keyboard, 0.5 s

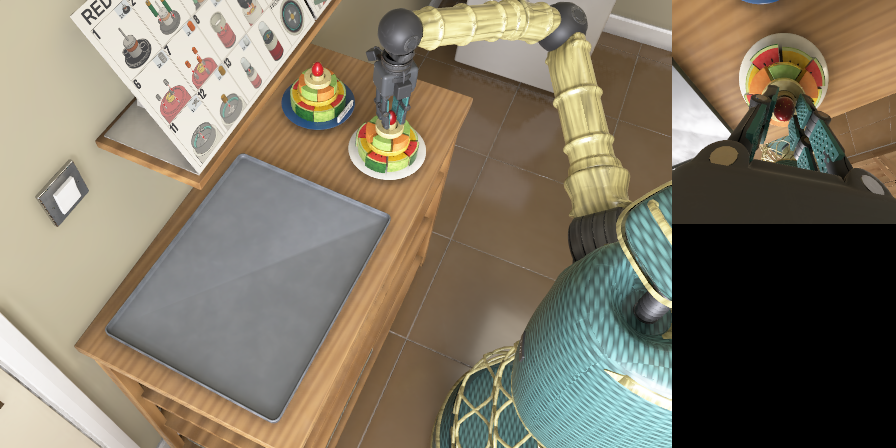R 134 1041 974, 1 100 0, 93 -1 37, 25. Camera 2036, 1 84 54, 100 -1 0

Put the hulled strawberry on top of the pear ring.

> z54
